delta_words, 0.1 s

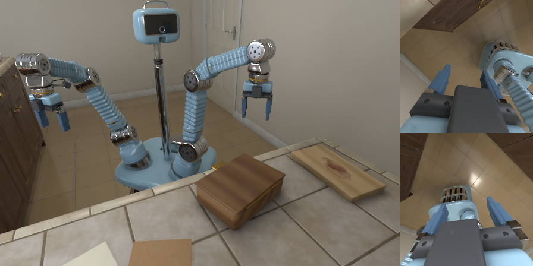R -544 395 784, 0 100 0, -94 0 34, 94. L 198 361 784, 1 100 -4, -95 2 30, 73. Camera 1320, -1 48 87, 100 1 0

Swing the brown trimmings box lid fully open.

R right 1 L right 13 up 20 near 53 tipnear 6 ccw 5 tipright 1 close 13
